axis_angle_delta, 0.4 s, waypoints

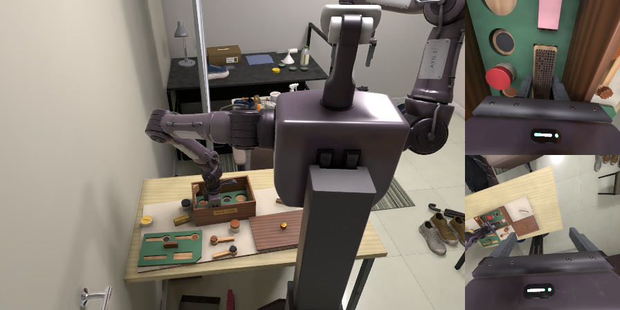R 476 -121 1457, 0 0 -100, 0 -100 0, 110. L 310 381 845, 0 0 -100, -97 -26 0, 39. Base. Camera -655 174 1878, 80 10 -60, 10 -99 -3

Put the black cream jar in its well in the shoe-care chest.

right rotation: 0.74 -0.67 -0.10 0.1
left position: 0.0 0.0 -0.1; rotation: -0.60 -0.59 -0.55 0.5; gripper: 5.4
base: 0.0 0.0 0.0
